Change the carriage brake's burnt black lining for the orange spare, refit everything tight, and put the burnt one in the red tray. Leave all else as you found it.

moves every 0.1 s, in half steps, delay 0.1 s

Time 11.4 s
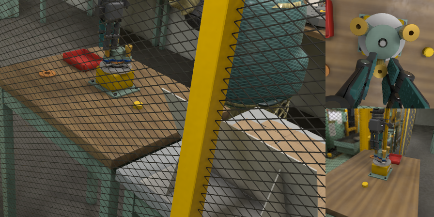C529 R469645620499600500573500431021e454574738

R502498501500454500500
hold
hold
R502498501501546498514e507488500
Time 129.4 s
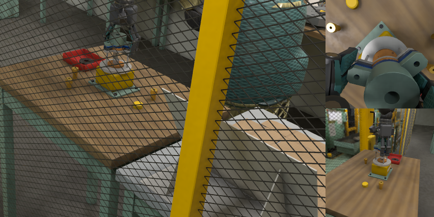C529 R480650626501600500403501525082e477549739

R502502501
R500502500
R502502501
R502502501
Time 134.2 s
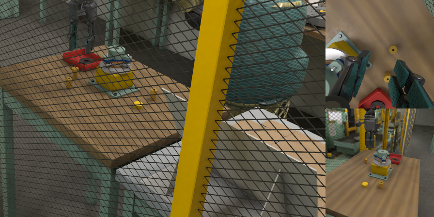C529 R444653616501600500402501519044e465563729

R462596489499496502500e473544472
R479578492499496502500e479534480
R490554497
R498524499
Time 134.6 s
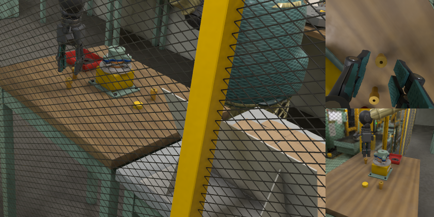C529 R439670614500600500401500517044e460570725

hold
R502500501
hold
hold
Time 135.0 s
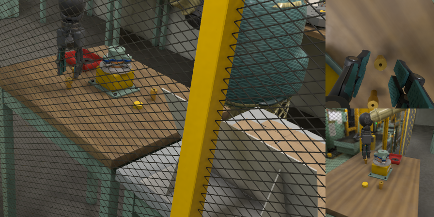C529 R439671614500600500401500517044e460570725

R500510500
R500520500
R500526500
R501522498
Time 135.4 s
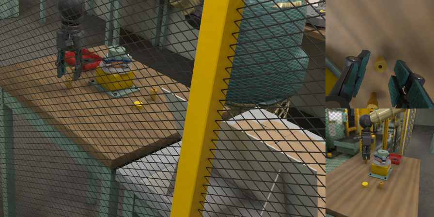C529 R439674614500600500401500517044e460571724

R501514498
R500508500
hold
hold
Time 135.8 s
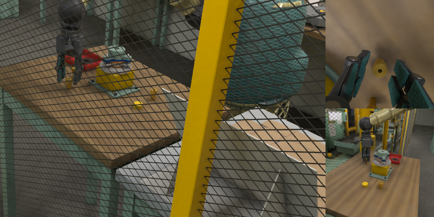C529 R438677614500600500401500517044e459572723

R503498499500500500460
R503498499500500500460
R500500500500500500460
R500500500500500500477
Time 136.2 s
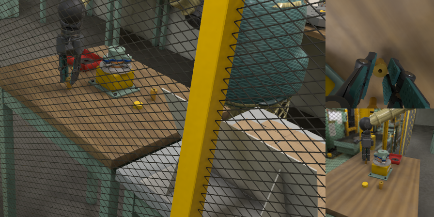C529 R439677614500600500401500517021e459572723

hold
hold
R503476499500472500500e493504512
R506448501500442500500e487506525
R512422503500418500500e489502533
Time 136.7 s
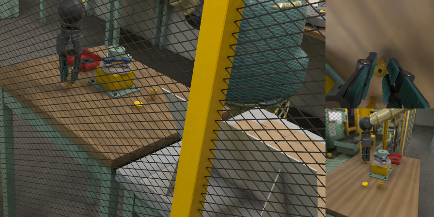C529 R439673614500600500400500503021e458573726

R521410504502404501500e491500534
R527406505502398501500e492500533
R530406504500396500500e493500531
R532408505500396500500e494502525
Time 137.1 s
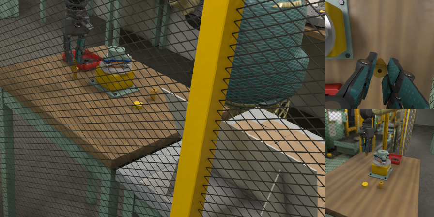C529 R443654615500600500423500437021e456573733

R535410507502396501500e495500520
R550422510502396501500e496500519
R568436511500394500500e495502516
R579462513501396498500e494506513
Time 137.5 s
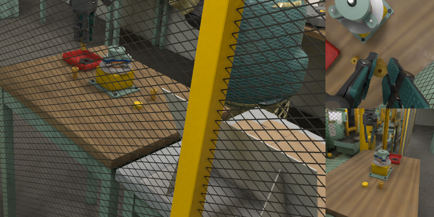C529 R453636617499600500490500401021e455573737

R582486515501396498500e489512510
R564518511502406501500e482526503
R541538506500418500500
R517540503501452498500
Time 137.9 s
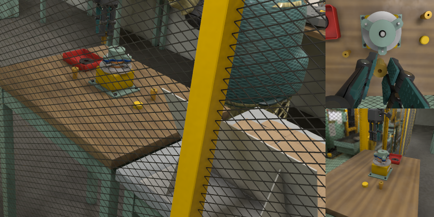C529 R468635619499600500559501419021e452577738

R506532501501482498500
R503516499
hold
hold
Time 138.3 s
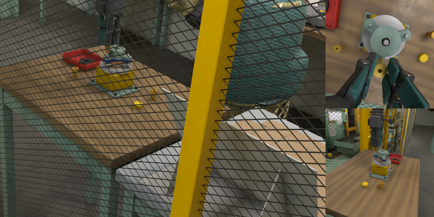C529 R469641619500600500570500429021e451579738

hold
R502500501
R502502501
R500506500
R500510500
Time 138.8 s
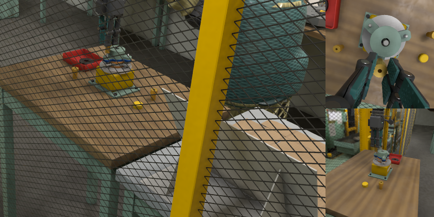C529 R469642620500600500570500429021e451579738

R500510500
R501508498
R503508499
hold
